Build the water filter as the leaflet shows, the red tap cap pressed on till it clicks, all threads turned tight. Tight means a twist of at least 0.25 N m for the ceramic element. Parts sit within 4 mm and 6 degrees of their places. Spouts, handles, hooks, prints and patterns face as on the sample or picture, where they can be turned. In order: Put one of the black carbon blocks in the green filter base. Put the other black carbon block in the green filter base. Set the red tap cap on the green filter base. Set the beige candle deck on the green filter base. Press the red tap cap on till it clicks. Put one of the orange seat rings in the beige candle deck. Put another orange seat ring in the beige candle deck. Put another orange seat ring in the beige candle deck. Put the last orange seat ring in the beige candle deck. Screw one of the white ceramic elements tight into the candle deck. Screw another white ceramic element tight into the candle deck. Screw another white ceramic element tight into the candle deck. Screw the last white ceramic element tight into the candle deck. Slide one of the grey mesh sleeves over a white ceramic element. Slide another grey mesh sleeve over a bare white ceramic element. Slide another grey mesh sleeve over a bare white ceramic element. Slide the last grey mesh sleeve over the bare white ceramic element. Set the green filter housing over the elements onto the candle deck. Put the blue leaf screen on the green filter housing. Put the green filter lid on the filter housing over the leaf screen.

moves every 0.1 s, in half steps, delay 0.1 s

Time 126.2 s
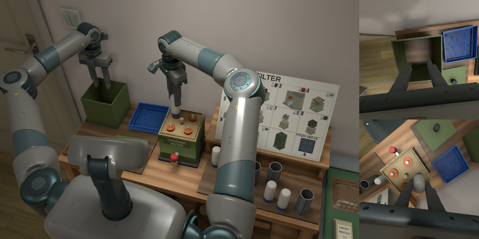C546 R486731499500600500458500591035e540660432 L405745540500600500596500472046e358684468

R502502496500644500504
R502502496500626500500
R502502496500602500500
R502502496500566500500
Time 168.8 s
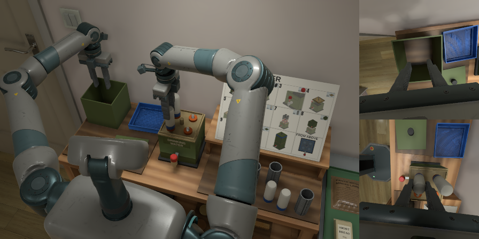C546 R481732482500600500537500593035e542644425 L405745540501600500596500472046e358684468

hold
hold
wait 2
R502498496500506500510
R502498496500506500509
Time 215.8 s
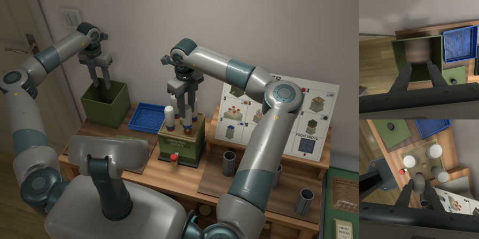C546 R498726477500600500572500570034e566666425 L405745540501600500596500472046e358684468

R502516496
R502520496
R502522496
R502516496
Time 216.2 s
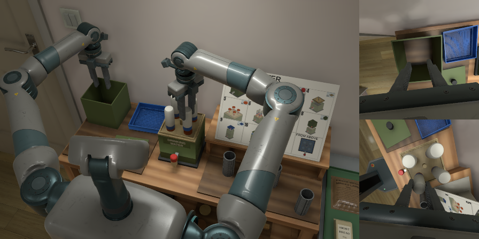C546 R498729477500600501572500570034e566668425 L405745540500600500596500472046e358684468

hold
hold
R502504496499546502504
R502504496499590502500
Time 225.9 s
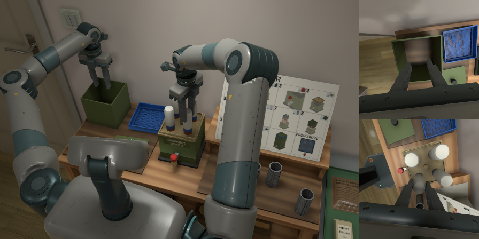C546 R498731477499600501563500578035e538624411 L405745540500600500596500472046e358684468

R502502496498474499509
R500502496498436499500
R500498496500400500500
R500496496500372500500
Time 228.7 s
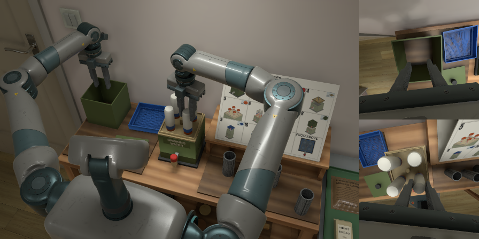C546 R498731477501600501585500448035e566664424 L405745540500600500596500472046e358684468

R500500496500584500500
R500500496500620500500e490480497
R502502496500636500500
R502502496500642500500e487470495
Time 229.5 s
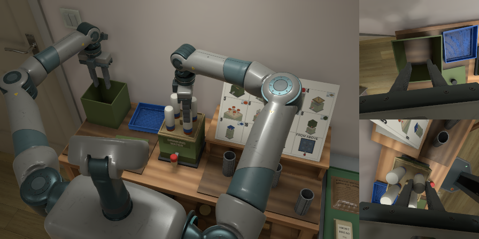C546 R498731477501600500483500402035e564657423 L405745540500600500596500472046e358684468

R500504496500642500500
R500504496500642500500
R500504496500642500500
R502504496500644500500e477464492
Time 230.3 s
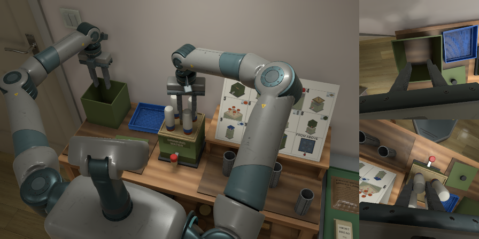C546 R498731477499600499401500517035e559645419 L405745539500600500596500472046e358684468

R501504498500642500500e465458490
R501504498500642500500
R501504498500644500500
R501504498500644500500
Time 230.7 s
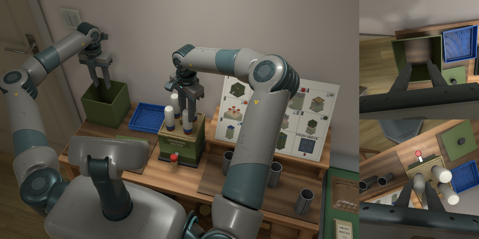C546 R498731477499600500441499581035e554638417 L405745539500600500596500472046e358684468

R501502498498644499500
R501502498498644499500
R501502498498640499493
R501502498501622498500
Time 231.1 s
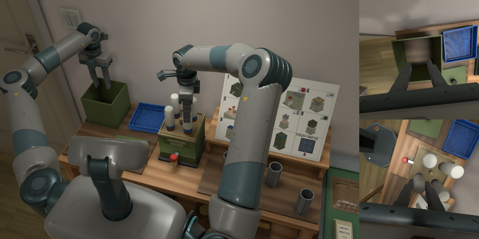C546 R498731477499600500516500599035e547631414 L405745540500600500596500472046e358684468

R502502496501600498500
R502502496498564499500
hold
hold
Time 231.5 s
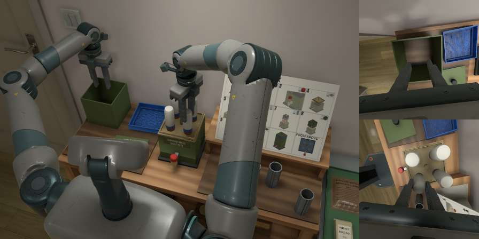C546 R498731477499600501563500578035e540625412 L405745540500600500596500472046e358684468

R502502496498504499500
hold
hold
hold
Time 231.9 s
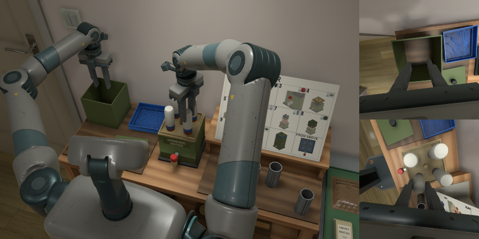C546 R498731477499600501566500575035e539625411 L405745540500600500596500472046e358684468

hold
R502502496498490499510
R502502496498474499509
R502502496500436500500
R499498497500398500500
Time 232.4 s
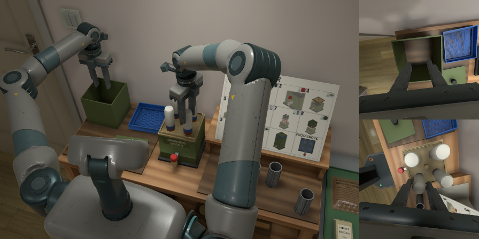C546 R498732477499600500560500580044e540625412 L405746540500600500596500472046e358684468

R500496496500370500500
R502496496500358500500
R502496496500354500500
R502496496500352500500
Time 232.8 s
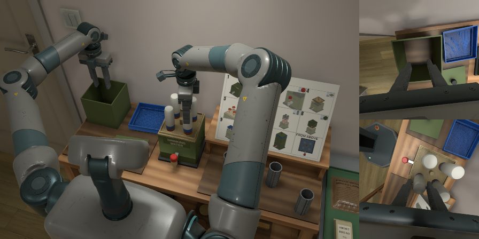C546 R498731477499600500496500600044e547631414 L405745540500600500596500472046e358684468

R502496496502352501500e539552521
R502496496502352501500
R502496496500352500500
R502498496500352500500
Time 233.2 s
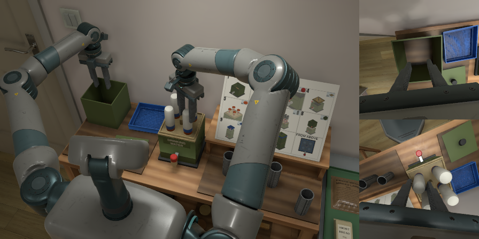C546 R498731477500600500425500566044e554638417 L405745540500600500596500472046e358684468

R501498498499352502500
R501498498499350502500e522550519
R503498499499350502500
R502498496500350500500
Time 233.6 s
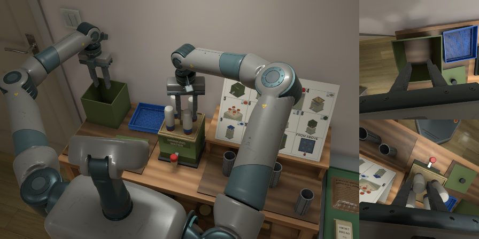C546 R498731477500600499400500491044e559646420 L405745540500600500596500472046e358684468

R502498496500352500500
R502500496500352500500
R502500496500352500500e510542515
R502500496499352502500
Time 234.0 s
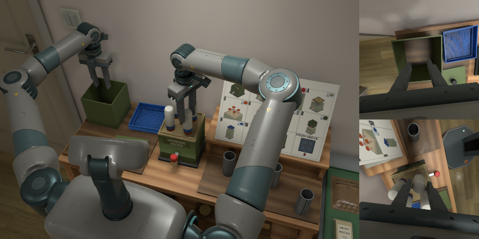C546 R498731477501600499438500421044e562653422 L405745540500600500596500472046e358684468

R502498496499352502500
R501498498499352502500e508536511
R501498498500350500500
R501498498500350500500
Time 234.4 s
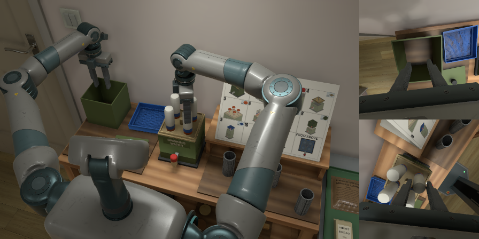C546 R498731477501600500515500401044e564659423 L405745540500600500596500472046e358684468

R500498496500350500500
R502498496500360500489
R502500496500402500500
R502500496500458500500
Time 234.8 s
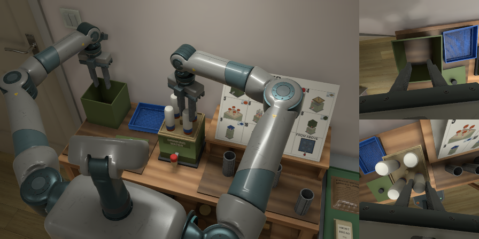C546 R498731477501600500581500441035e565664425 L405745540500600500596500472046e358684468

R501500498500528500500e496494500
R502500496500584500500
R502500496500620500500
R502502496500636500500
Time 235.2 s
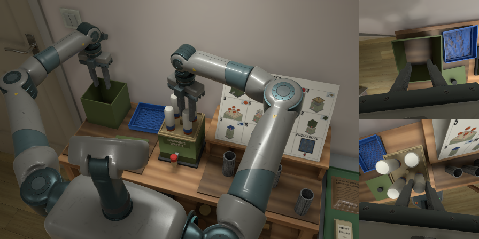C546 R498731477501600500572500431035e565664425 L405745540500600500596500472046e358684468

R502502496500642500500e489474496
R502502496500642500500
R502502496500644500500
R502502496500644500500
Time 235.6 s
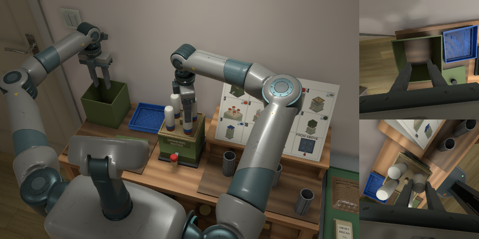C546 R498731477501600500504500400035e564659423 L405745540500600500596500472046e358684468

R502502496501644498500e482468495
R502504496501642498500
R500504496501642498500
R500504496500642500500e479466493
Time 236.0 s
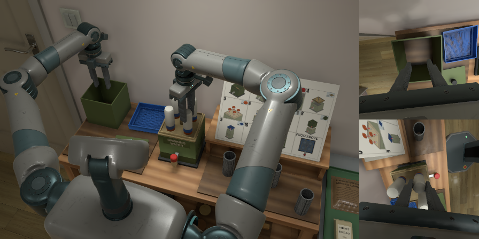C546 R498731477500600499433500426035e563654422 L405745540500600500596500472046e358684468

R500504496500644500500
R500504496500644500500
R500504496498644499500
R500504496498642499500
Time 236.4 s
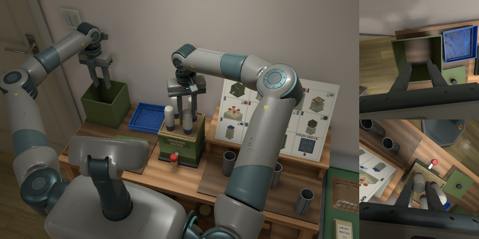C546 R498731477499600499400499495035e560648420 L405745540500600500596500472046e358684468

R500504496498642499500e468460492
R500502496498642499500
R500502496498644499500
R500502496498644499500
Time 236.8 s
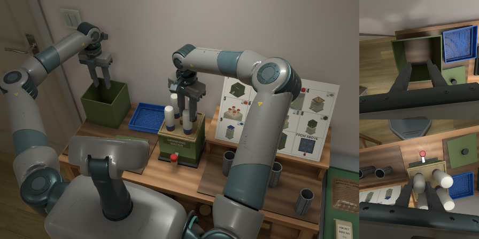C546 R498731477499600500425499567035e556641418 L405745540500600500596500472046e358684468

R500502496499644497500
R499502497499642497500
R499502497499642497500
R499502497500640500493
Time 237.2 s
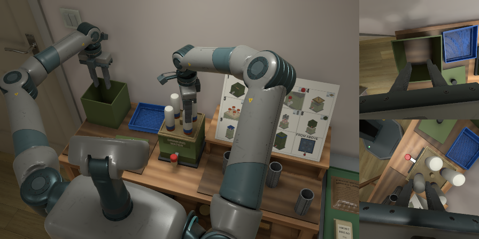C546 R498731477499600500494500600035e550634415 L405745540500600500596500472046e358684468

R501502498500624500500
R501502498500600500500
R501502498500564500500
R501502498500534500500
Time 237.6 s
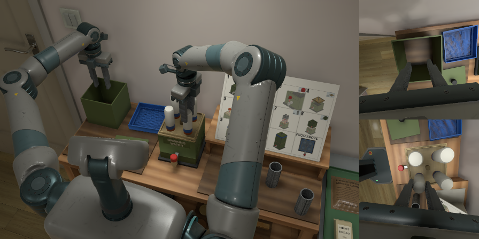C546 R498731477499600501556500583035e543627413 L405745539500600500596500472046e358684468

hold
hold
hold
hold
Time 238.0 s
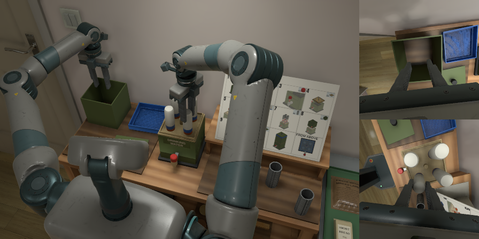C546 R498731477499600501564500577035e541626412 L405745540500600500596500472046e358684468

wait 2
R499502497500490500510
R499502497500474500509
R499502497500436500500
R502498496500398500500
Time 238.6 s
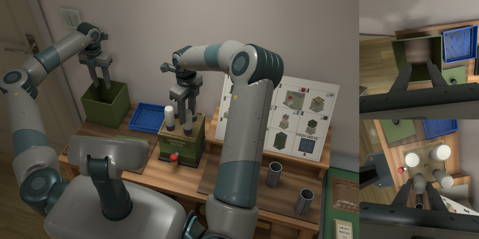C546 R498732477499600501558500581044e541626412 L405745540500600500596500472046e358684468

R503496495500370500500
R503496495500358500500
R502496496500354500500
R501496498500352500500e538552523
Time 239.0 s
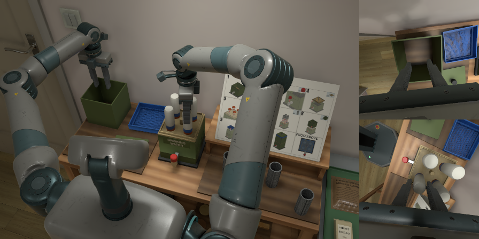C546 R498732477499600500494500600044e549632415 L405745540500600500596500472046e358684468

R501496498500350500500
R499496497500350500500
R502496496502352501500
R502496496501352503500
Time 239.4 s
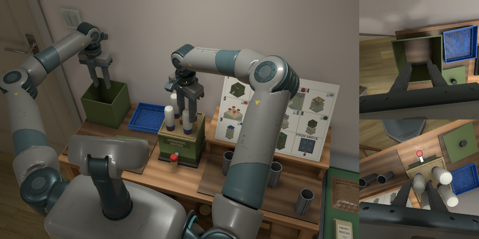C546 R498731477500600499423500564044e555640418 L405745540501600500596500472046e358684468

R502498496499352502500
R502498496500350500500e517548519
R502500496500350500500
R502498496500352500500
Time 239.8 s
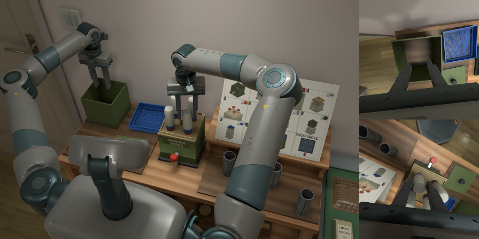C546 R498731477500600499401500488044e560648420 L405745540500600500596500472046e358684468

R502500496500352500500
R502498496500352500500
R502498496499350502500e508540514
R501498498499350502500
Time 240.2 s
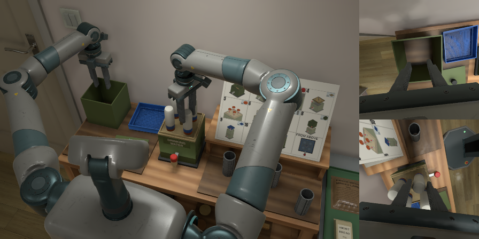C546 R498731477501600500440500420044e562654422 L405745540501600500596500472046e358684468

R501498498500350500500
R501498498500352500500
R502498496500352500500
R502500496500352500500e506534510
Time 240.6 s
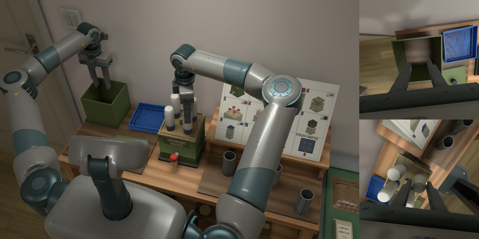C546 R498731477501600500517500402044e564660423 L405745540500600500596500472046e358684468

R502500496500350500500
R500498496500358500489
R499498497500402500500
R502498496500458500500
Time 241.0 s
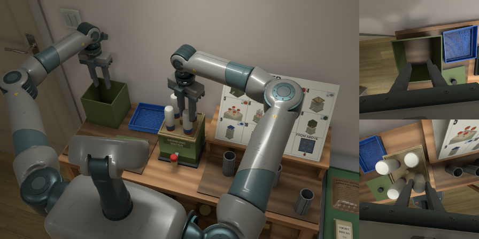C546 R498731477501600501582500443035e566665425 L405745540500600500596500472046e358684468

R502498496500528500500
R502500496500584500500e491484500
R502500496500620500500
R502500496500636500500
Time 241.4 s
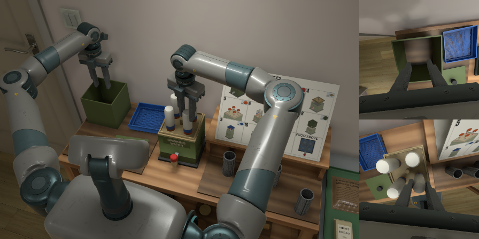C546 R498731477501600501574500433035e566665425 L405745540500600500596500472046e358684468

R502500496500642500500
R502500496500642500500e486474497
R502502496500644500500
R500502496500642500500
